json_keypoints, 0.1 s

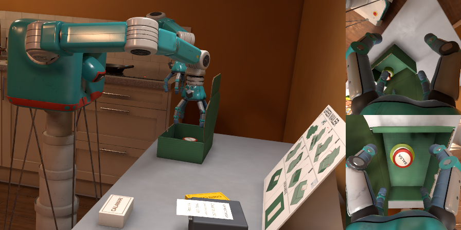R 513 -88 134, 1 1 -100, -59 81 0, 112, tips 0 -63 123, 62 0 123, 0 62 123, -62 0 124. L 442 193 191, 0 -11 -99, 13 99 -11, 95, tips 0 54 123, 55 0 123, 0 -54 123, -54 0 123. Base. Camera 548 -1447 433, -7 98 -21, 99 9 9
{"right": {"points": [511.9, -89.2, 254.3, 551.6, -141.2, 134.0, 473.6, -34.9, 134.6], "thumb": [0.0, -63.1, 123.3], "index": [62.2, 0.0, 123.1], "middle": [0.0, 62.2, 123.1], "ring": [-62.1, 0.0, 123.5]}, "left": {"points": [442.3, 206.7, 310.4, 449.3, 250.1, 184.8, 434.4, 136.5, 197.6], "thumb": [0.0, 54.4, 123.4], "index": [54.5, 0.0, 123.1], "middle": [0.0, -54.4, 122.9], "ring": [-54.5, 0.0, 123.0]}, "base": [0.0, 0.0, 0.000]}

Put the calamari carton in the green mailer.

{"right": {"points": [509.7, -96.5, 255.8, 548.3, -149.2, 135.5, 472.2, -41.5, 136.2], "thumb": [0.0, -62.3, 123.1], "index": [62.6, 0.0, 123.1], "middle": [0.0, 62.6, 123.0], "ring": [-62.5, 0.0, 123.5]}, "left": {"points": [442.4, 206.3, 310.9, 449.5, 249.8, 185.2, 434.5, 136.0, 198.0], "thumb": [0.0, 54.1, 123.0], "index": [54.9, 0.0, 123.1], "middle": [0.0, -53.9, 123.7], "ring": [-54.2, 0.0, 123.5]}, "base": [0.2, 0.0, 0.000]}
